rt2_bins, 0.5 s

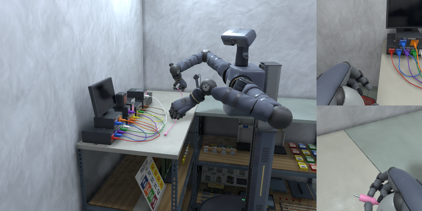R 425 -432 140, 35 -36 -87, -86 -49 -14, 2, tips 18 34 106, 19 57 108, 7 44 65, -10 41 58, -22 40 53. L 399 360 203, 17 -47 -86, -94 -34 0, 15, tips 15 -26 124, 15 -68 126, 6 -43 74, -10 -40 66, -22 -40 59. Base. Camera 358 1631 636, 10 -95 -29, -99 -10 0

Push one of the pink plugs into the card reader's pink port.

0 183 148 130 137 116 201 255 129 128 129 128 128 128 128 128 128 128 128 128 127 129 127 128 128 128 128 128 128 215 128 128 128 128 128 128 128 128 128 128 128 128 128 128 128 128 128 128
